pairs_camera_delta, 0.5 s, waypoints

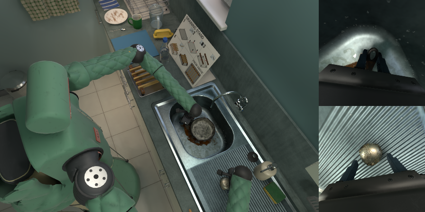R 377 417 1175, 0 49 87, 11 -87 48, 84. L 160 102 1534, -29 36 89, 40 -80 45, 27. Base. Camera 2140, 0 -49 -87

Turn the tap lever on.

R: position x=+8 y=-75 z=-40 rotation rx=+3.3 ry=+0.0 rz=-18.1 grip=-19 | L: position x=+0 y=+0 z=-1 rotation rx=+0.1 ry=-0.2 rz=-0.1 grip=-27 | base forward=+0 left=+0 turn_left=+0.0
